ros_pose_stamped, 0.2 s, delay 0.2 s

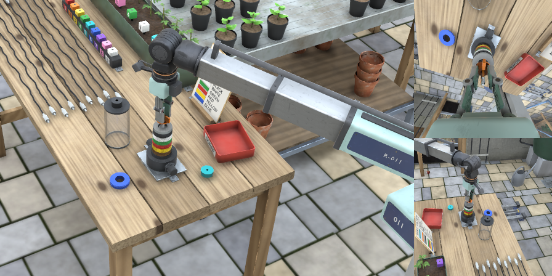R 518 -649 188, 0 0 -100, -91 -42 0, 19. Base. Camera 1253 625 1421, -43 -61 -67, -85 52 7
pose: {position: {x: 0.5182, y: -0.6488, z: 0.1877}, orientation: {x: -0.843, y: 0.539, z: 0.000, w: 0.001}}
gripper: {position: 0.0186}
base: {forward: 0.0000, left: 0.0000, turn_left: 0.000}

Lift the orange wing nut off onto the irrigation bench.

pose: {position: {x: 0.5154, y: -0.6558, z: 0.2599}, orientation: {x: -0.829, y: 0.559, z: 0.000, w: 0.000}}
gripper: {position: 0.0000}
